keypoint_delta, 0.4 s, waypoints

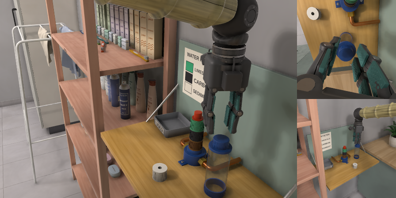R 159 293 516, 0 100 1, 100 -1 5, 36. Camera 482, 0 42 91, 100 0 0

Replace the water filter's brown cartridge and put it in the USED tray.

R485494563509499532492500467
